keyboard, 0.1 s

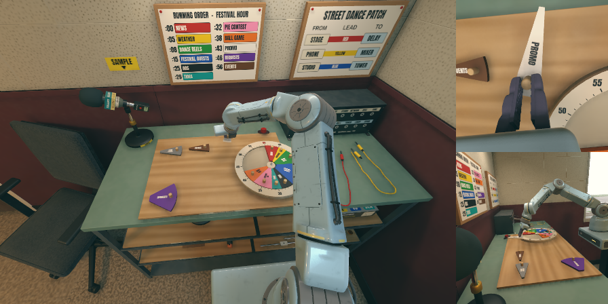R 5 599 720, -11 90 43, 97 0 24, 12. Camera 701, 0 71 71, 100 0 0

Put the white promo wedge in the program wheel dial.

> d9 r1 s15 e7 x12
